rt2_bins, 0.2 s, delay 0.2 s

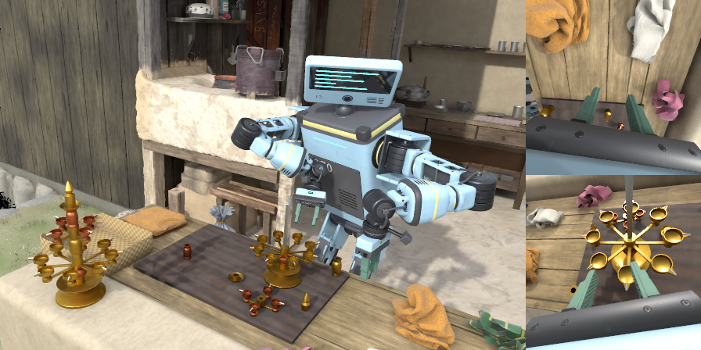R 303 59 204, 61 40 -68, 54 -84 0, 54. L 435 437 237, -1 0 -100, 99 14 -1, 43. Base. Camera 1367 1027 900, -62 -71 -34, -76 64 5

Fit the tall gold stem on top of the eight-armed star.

0 118 135 128 128 128 156 131 128 128 128 128 128 128 156 128 128 128
